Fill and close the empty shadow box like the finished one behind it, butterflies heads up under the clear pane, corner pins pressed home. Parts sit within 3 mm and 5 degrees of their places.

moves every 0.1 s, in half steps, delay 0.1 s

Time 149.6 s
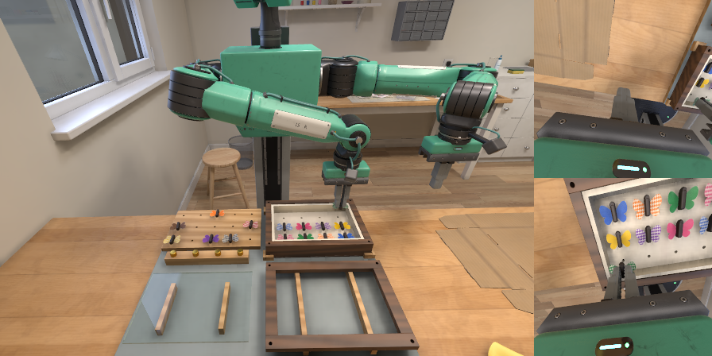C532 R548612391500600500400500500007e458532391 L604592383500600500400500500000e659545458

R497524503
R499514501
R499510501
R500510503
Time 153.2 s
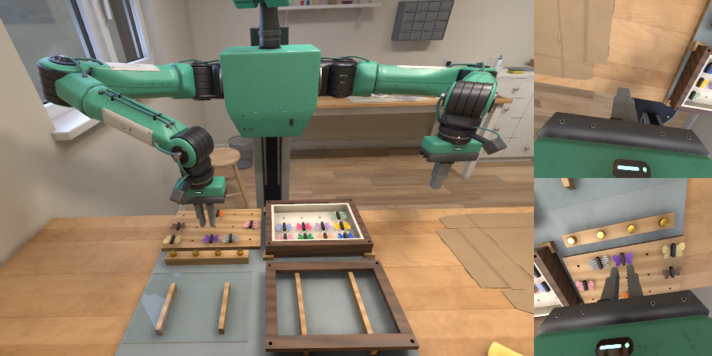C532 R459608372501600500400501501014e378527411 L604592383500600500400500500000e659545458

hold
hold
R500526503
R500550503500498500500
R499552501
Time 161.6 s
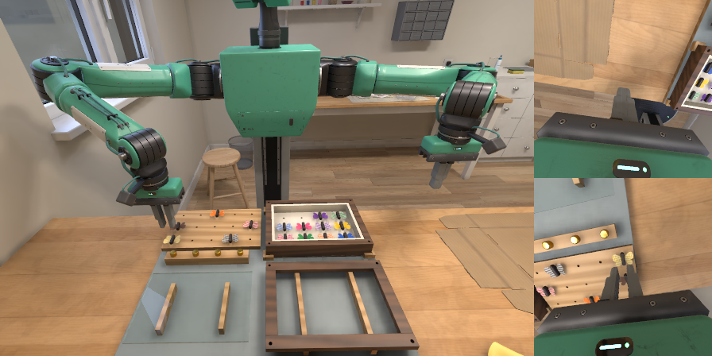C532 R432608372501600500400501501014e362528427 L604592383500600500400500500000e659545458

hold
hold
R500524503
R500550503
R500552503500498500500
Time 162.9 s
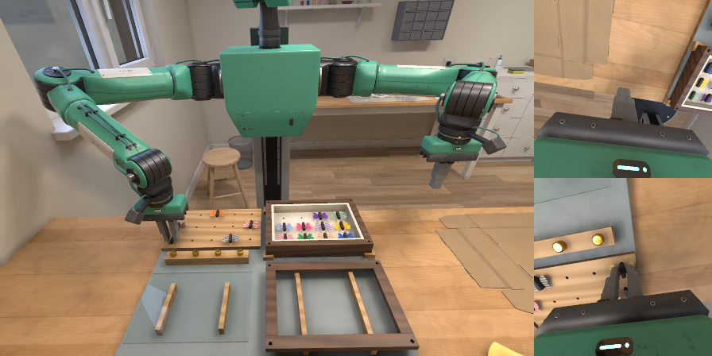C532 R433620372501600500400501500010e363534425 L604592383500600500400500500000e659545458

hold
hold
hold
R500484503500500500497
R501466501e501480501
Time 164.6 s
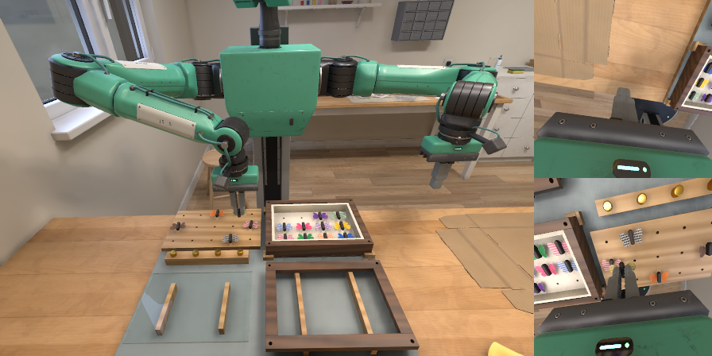C532 R481607382500600500400500500007e394524401 L604592383500600500400500500000e659545458

R607500526
R604500527e602504470
R603498525e598500477
R594498523
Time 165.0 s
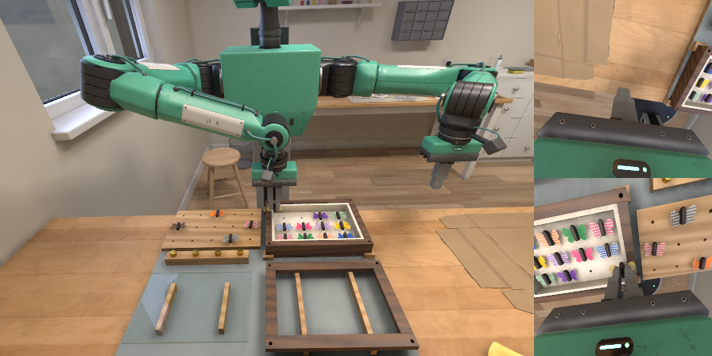C532 R504607388500600500400500500007e416525393 L604592383500600500400500500000e659545458

R568500518
R544500514
R520498508
hold
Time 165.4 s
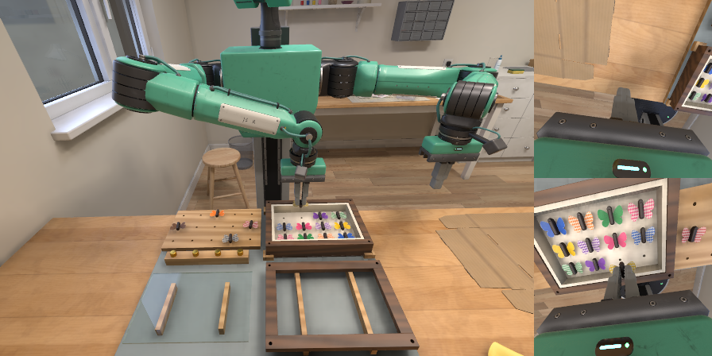C532 R521608391500600500400500500007e432526391 L604592383500600500400500500000e659545458

hold
hold
hold
hold
hold
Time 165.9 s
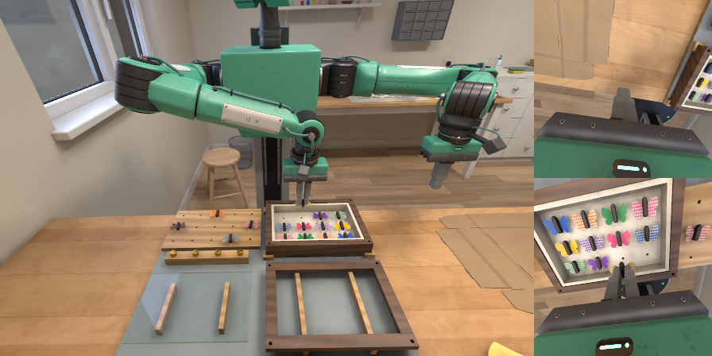C532 R521608391500600500400500500007e432526391 L604592383500600500400500500000e659545458

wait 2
R497520503
R497542506499502501500
R499544504
R499532501e508516497
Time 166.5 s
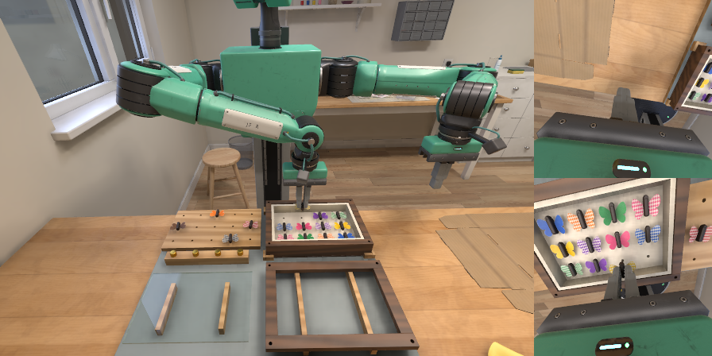C532 R521611392500600500400500500007e433528390 L604592383500600500400500500000e659545458

R497522503e507510498
R499514504
R499512501
R497512503
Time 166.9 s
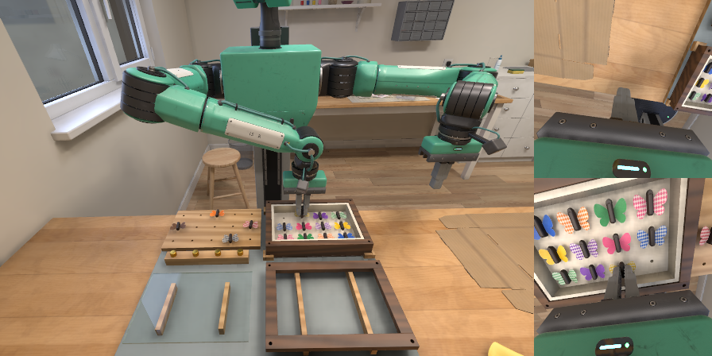C532 R521618392500600500400500501007e434531390 L604592383500600500400500500000e659545458

R497508503
hold
hold
hold
R497498503500500500507
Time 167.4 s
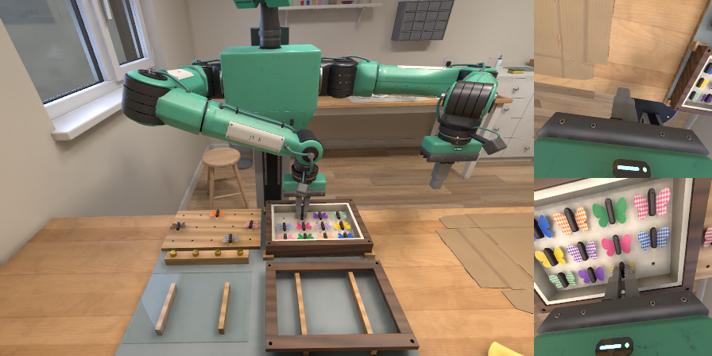C532 R521620392500600500400500501007e435532390 L604592383500600500400500500000e659545458

hold
hold
hold
R499490501
R499476501
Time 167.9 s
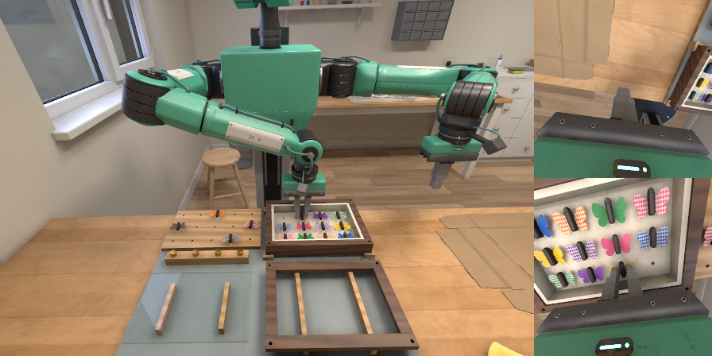C532 R521620392499600500400499501014e435532390 L604592383500600500400500500000e659545458

R493456502
R480436503
R453440506e449464510
R421466508e421474514
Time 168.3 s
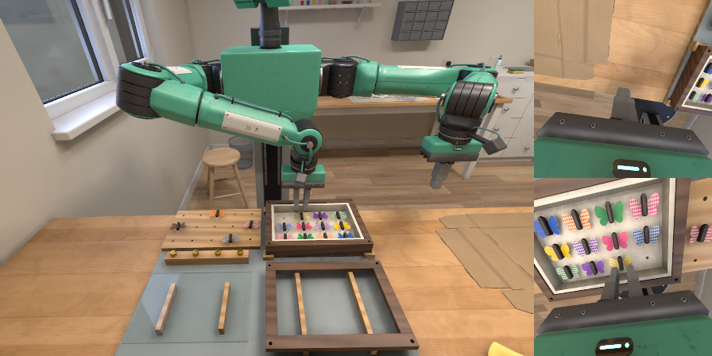C532 R519611392500600500400500501014e431527390 L604592383500600500400500500000e659545458

R400490510e406486518
R394500510e400492524
R394500510e400494530
R396500512e401498536
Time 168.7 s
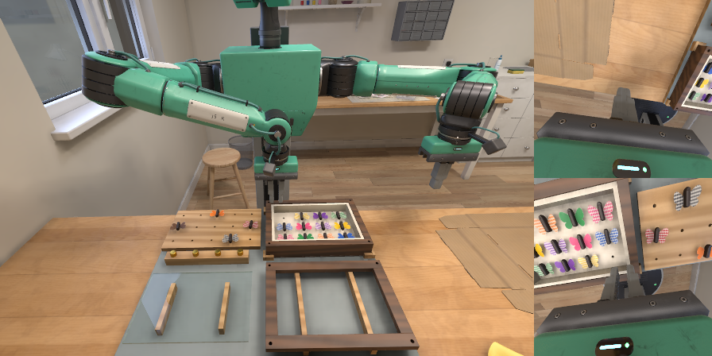C532 R500607394500600499400500501014e412523395 L604592383500600500400500500000e659545458

R396502512500500500500e401504541
R393502512e398506550
R397502510e405504554
R406502510e411506556
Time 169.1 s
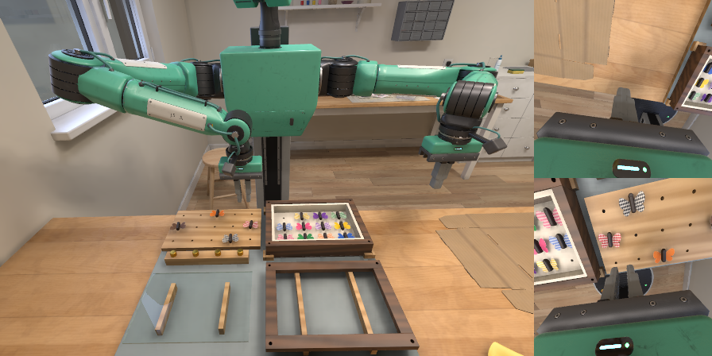C532 R477607396501600499400501501014e389523405 L604592383500600500400500500000e659545458

R422500509e431506550
R444500507e450504538
R466500504
R486500503
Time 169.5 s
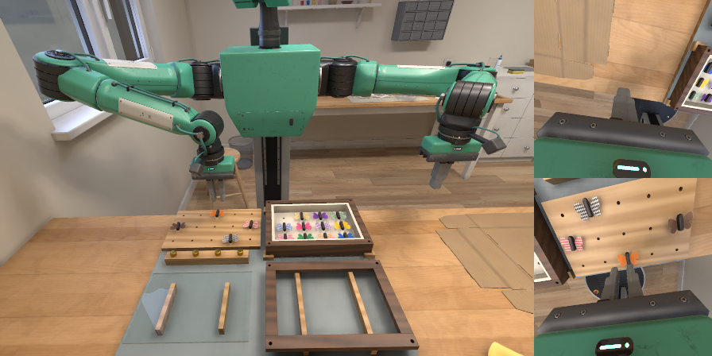C532 R460608398501600499400501501014e374524416 L604592383500600500400500500000e659545458

hold
hold
hold
R499524501
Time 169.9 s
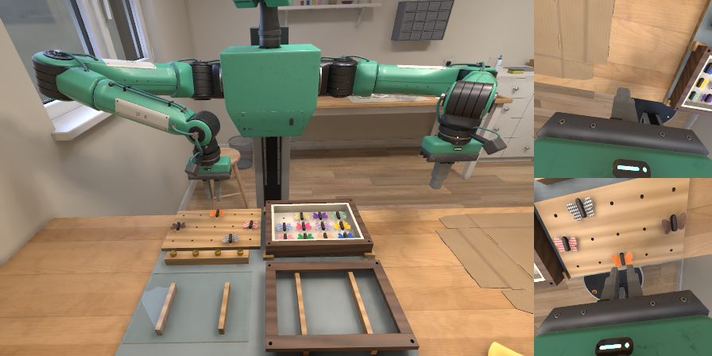C532 R459608398500600499400500501014e372524417 L604592383500600500400500500000e659545458

R499550501
R499554501501498499500
R500540503
R499524504500500500500
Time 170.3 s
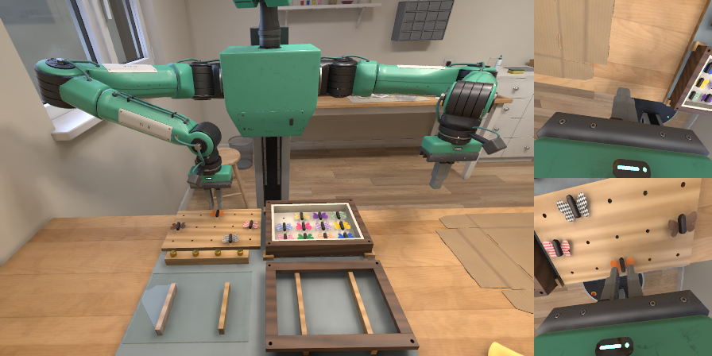C532 R458616398500600500400500500014e373529415 L604592383500600500400500500000e659545458

R499514501
hold
hold
R500498503500500500496
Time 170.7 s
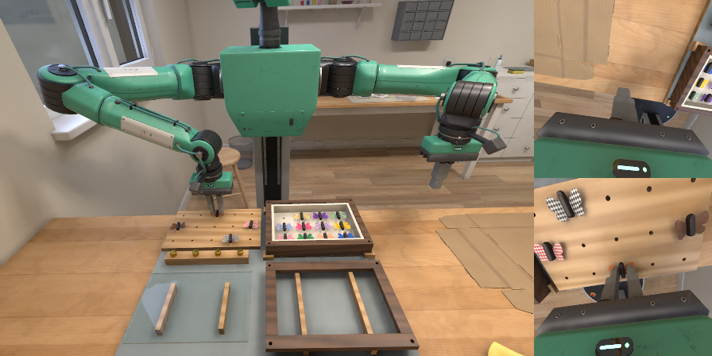C532 R458620398500600500400500500014e374531414 L604592383500600500400500500000e659545458

Re506494497
R499498501500500500497
hold
hold
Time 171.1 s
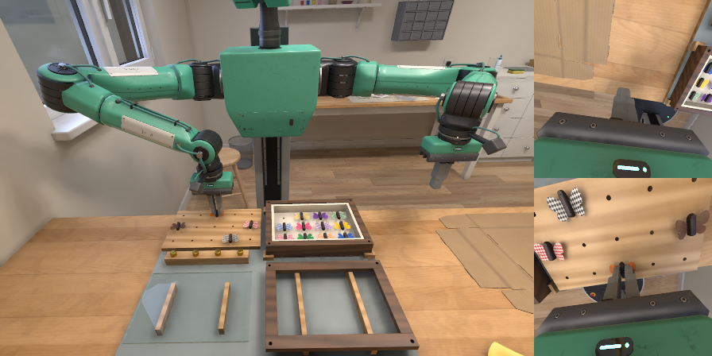C532 R459620398500600500400500500007e374530414 L604592383500600500400500500000e659545458

hold
R499486501500500500497
R500468503
R504448501
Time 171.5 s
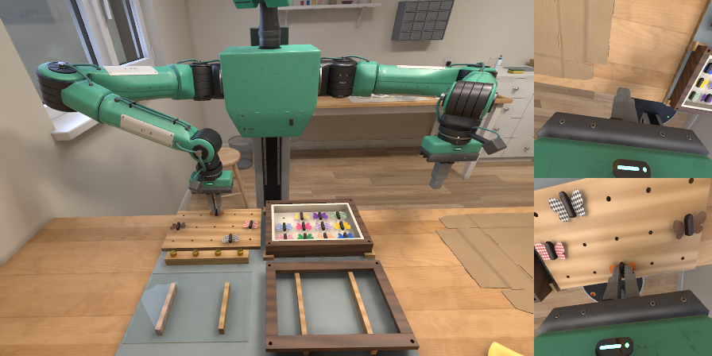C532 R459618398500600500400500500007e374530414 L604592383500600500400500500000e659545458

R517436499
R551448496e543468472
R585472492e576476445
R602490488e596490436
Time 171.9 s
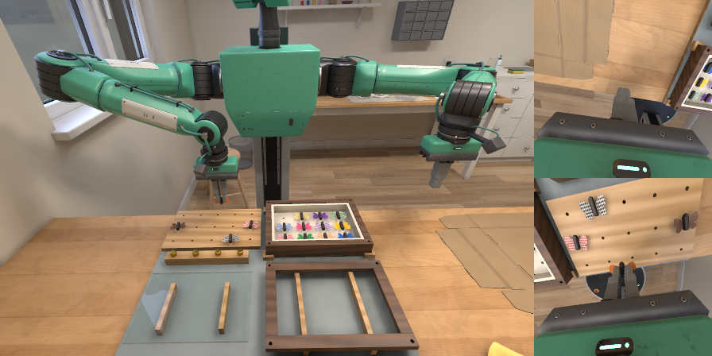C532 R466607397500600500400500500007e377524413 L604592383500600500400500500000e659545458

R604500488e600498440
R604500488
R602500488499500499500
R594500490
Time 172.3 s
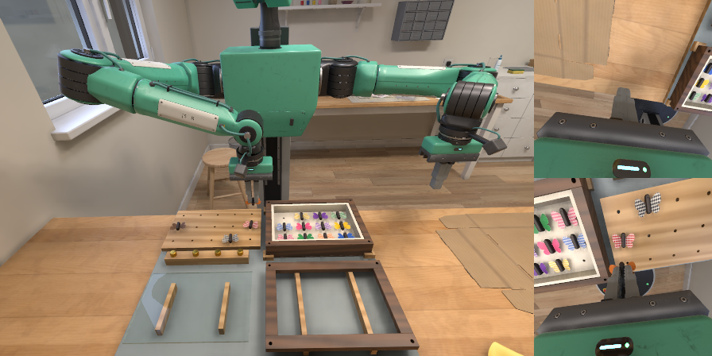C532 R489607394500600501400500500007e399522400 L604592383500600500400500500000e659545458

R587500492e584506472
R566500494e567506481
R542500496e541504489
R517500499
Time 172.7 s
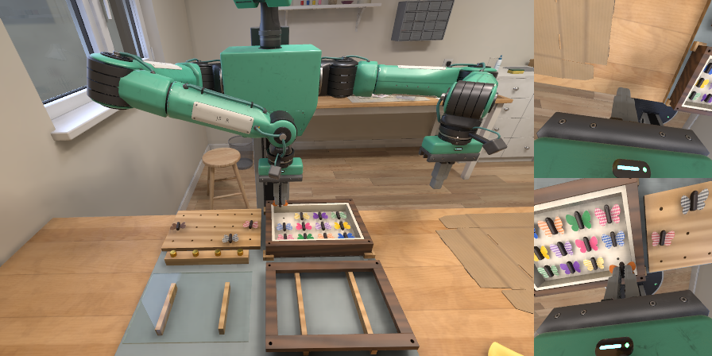C532 R507607392500600500400500500007e417524393 L604592383500600500400500500000e659545458

hold
hold
R499498501
R499502501
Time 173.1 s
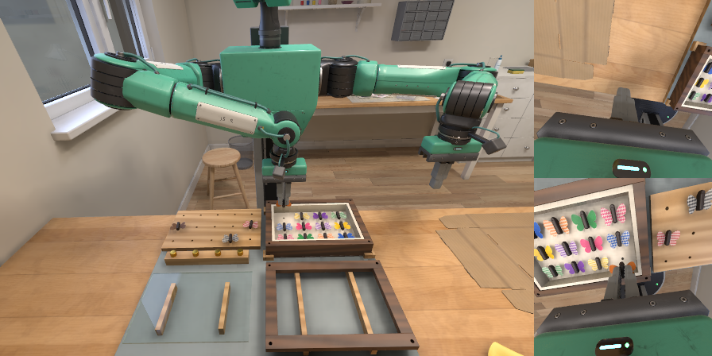C532 R508608391500600500400500500007e420524393 L604592383500600500400500500000e659545458

R499520504
R497538506
R497540503
R499532501
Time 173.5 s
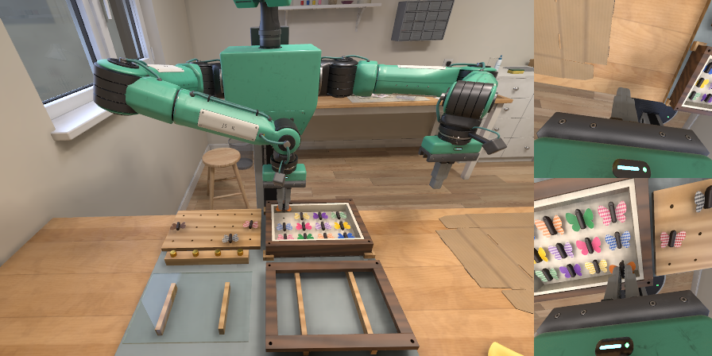C532 R508613392500600500400500500007e420527392 L604592383500600500400500500000e659545458

R499524501
R499516501
R499512501
R497510503
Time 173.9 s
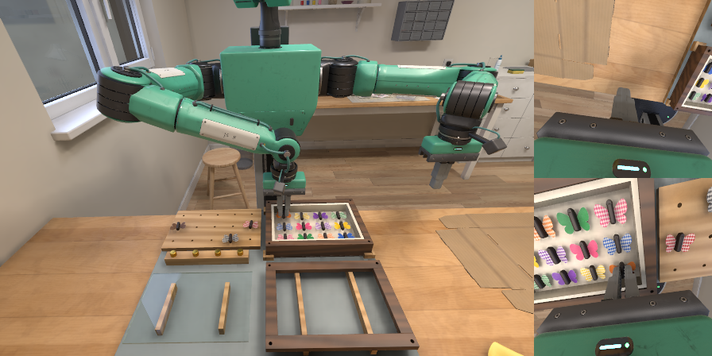C532 R508618392500600500400500500007e421530391 L604592383500600500400500500000e659545458

hold
hold
R499500501
hold
R499498501500500500507
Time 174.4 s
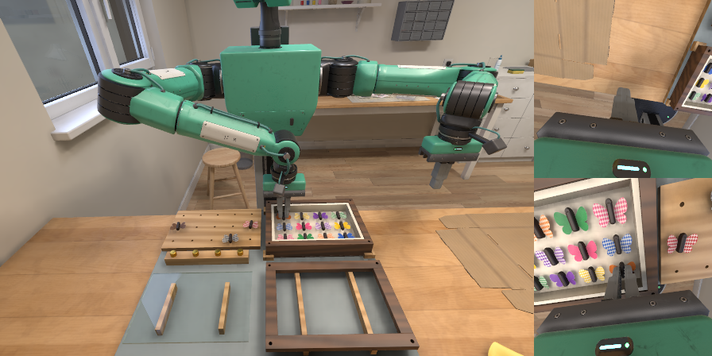C532 R508620392500600500400500500007e421531391 L604592383500600500400500500000e659545458

hold
R499496501 L496498502
R499484501 L483500498
R497466503e496476504 L466502490
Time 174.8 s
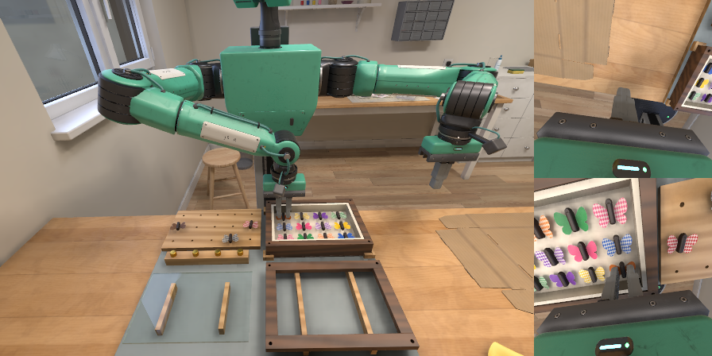C532 R508620392500600500400500500014e421531391 L604592383500600500400500500000e659545458

R490444499 L443504482
R480432489500500500486 L423506474
R451448473 L409506469
R424472458 L401508468
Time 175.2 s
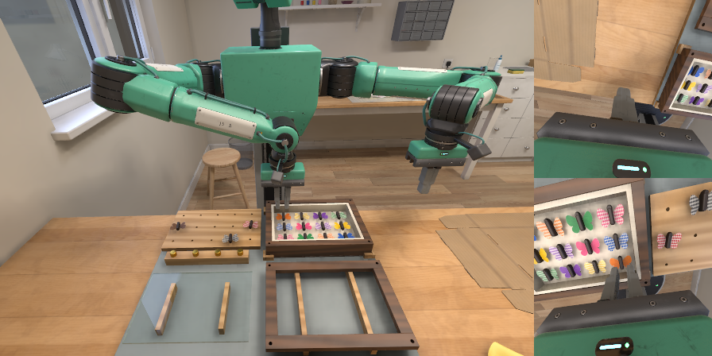C532 R506609391500600500400500500008e418525393 L592594379500600500400500500000e655547447

R411490452e423498524 L400510466e448504412
R411496449e426500526 L400510466
R412498450e430506528 L403510469
R411500449e434508529 L403510469
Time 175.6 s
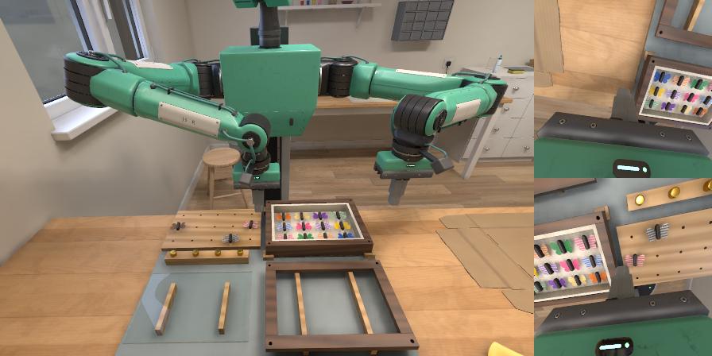C532 R489605380501600500400501500000e401523398 L571596371500600500400500500000e644548428

R409500448e440508529 L401508468
R411498449e446508529 L400508466
R411498449e447510530 L400510466
R411498449e456512527 L401510468
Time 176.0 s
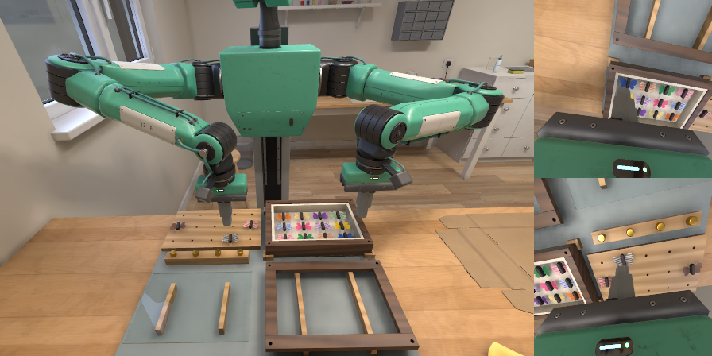C532 R469605369501600500400501500000e387525405 L549599364500600500400500500000e629549412

R412500450e460512525 L404510468
R412500450e463512525 L404510468
R412498450e468512522 L403510466
R414498449e474512519 L403510466
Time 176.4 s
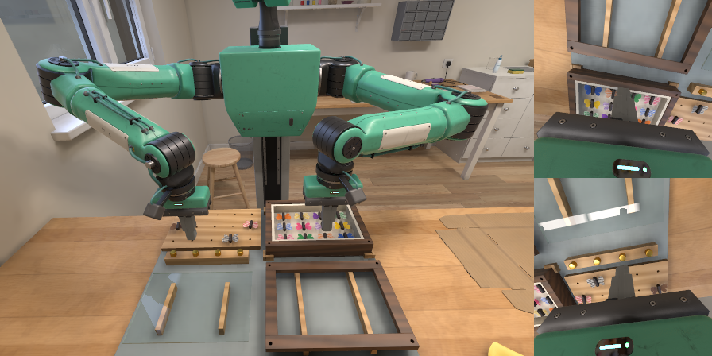C532 R450605357501600500400501500000e378527412 L528601356500600500400500500000e610551399

R419498451e482512513 L403510466
R427498458e488506510 L404510468
R447498469 L410508470
R465498481 L420506474
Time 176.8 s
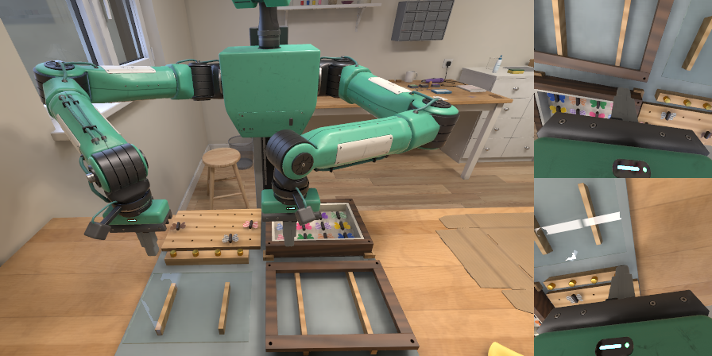C532 R431606346501600500400501500000e372529416 L506604348500600500400500500000e589552391

R484498491 L440504479
L461502486
R503496503 L484500493
L497498500
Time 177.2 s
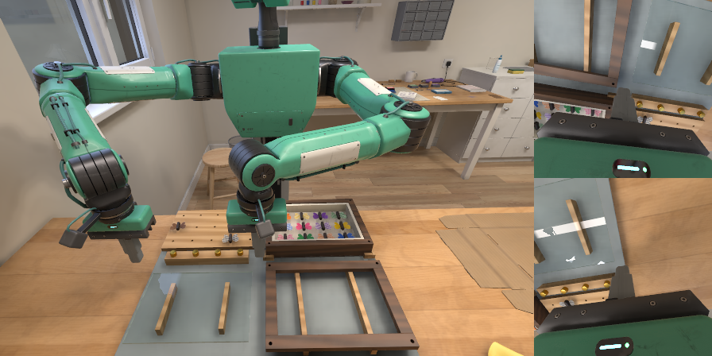C532 R426606343501600500400501500000e372530416 L492606343500600500400500500000e573552389

hold
hold
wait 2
R506496503 L504498501
L506498503
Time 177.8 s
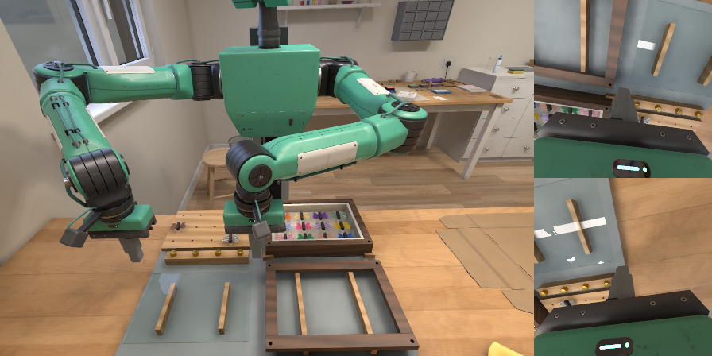C532 R426605343501600500400501500000e372530416 L491606343500600500400500500000e573552388

L506498503
R503498503
hold
hold
R502502489 L500502492
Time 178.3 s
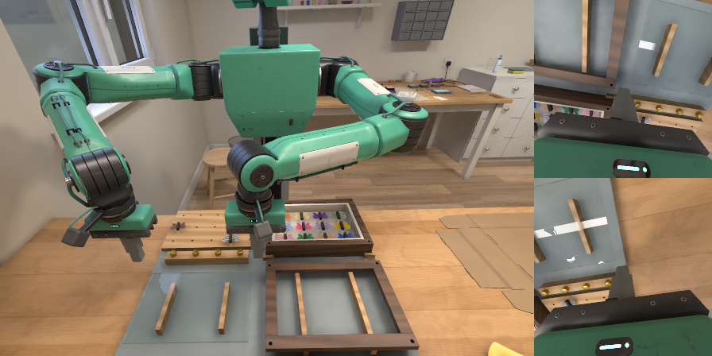C532 R427605343501600500400501500000e372530416 L492606343500600500400500500000e573552389

R504506476 L498508479501502499500
R503512459499500499500 L499516460
R503518445 L500522445
R502526439 L501528438
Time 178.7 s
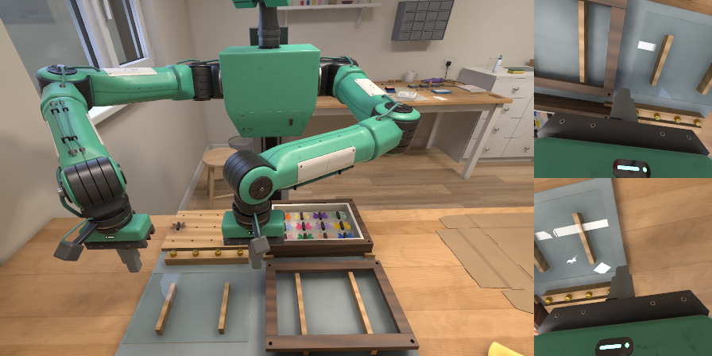C532 R427608336501600500400501500000e375531413 L491608336501600501400501501000e569552388

R504528443e550520462 L501532443
R503532465 L502536463
R502534486 L501536487499500501500
R501534499 L501532499
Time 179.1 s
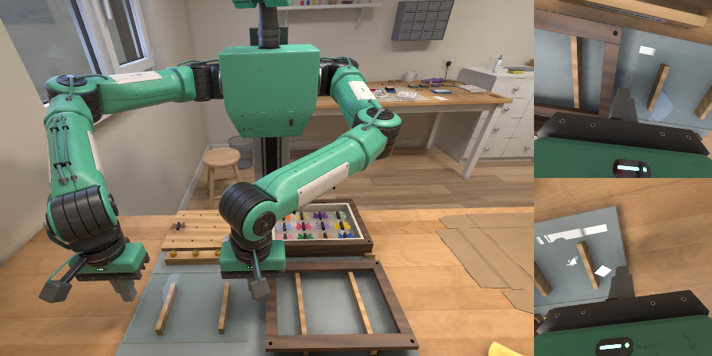C532 R427615326501600500400501500000e383536406 L491617326501600501400501501000e560555388

R503526503 L500526503
R506514503499500501500 L497514503
R510502501 L494504503
R511496502 L493498502
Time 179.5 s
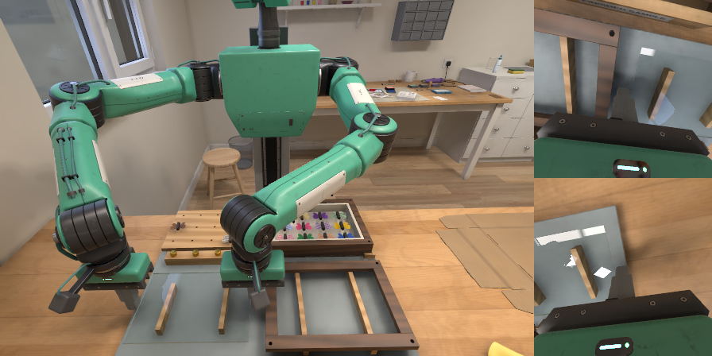C532 R428620325501600499400501500000e384539405 L490622326500600501400500501000e559558389

R510496504 L494496503
L493496504
hold
hold
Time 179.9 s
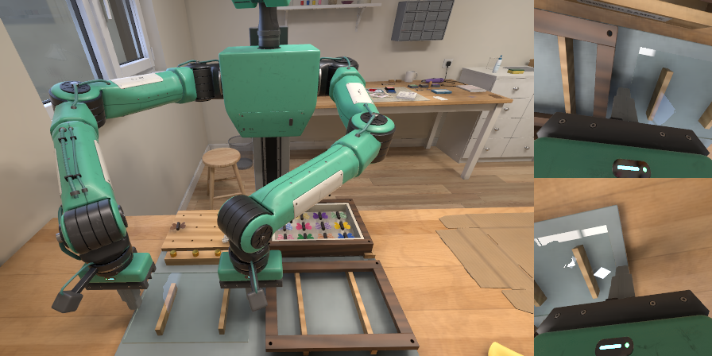C532 R428620326500600499400500501000e385539405 L490622325501600501400501500000e557558389

R510484501 L494484503
R511468502 L496470504
R519450509 L503452511
R529442519e503472500 L513442521
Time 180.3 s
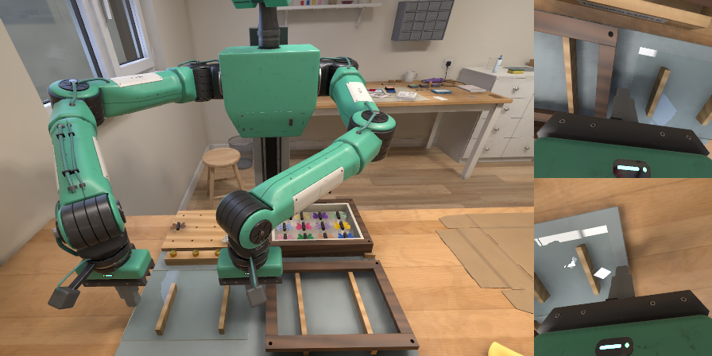C532 R429616326500600499400500501000e385538405 L490618326502600501400502500000e557557389

R551458537e504476498 L535456539
R572478552e504486498 L557478553
R584492560e508488497 L568494562
R585494564 L571496564
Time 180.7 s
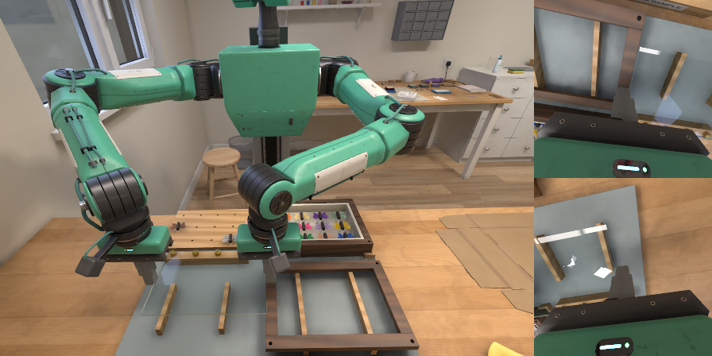C532 R439610334500600499400500501000e384532406 L500611334501600500400501500000e572553389

R585496567 L571496567
R585494564 L571494567
R587496565 L573496566
R587496565e533490482 L573498566
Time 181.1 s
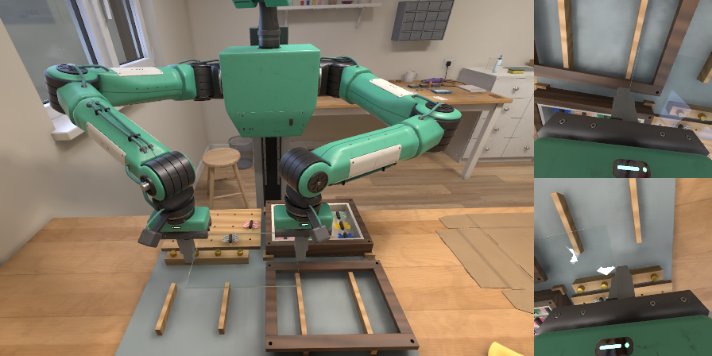C532 R455610347499600499400499501000e386530405 L517611347501600500400501500000e594554393

R585498564 L573498566
R585496567 L573496566
R585496567 L573496566
R584496565e549494477 L571498567
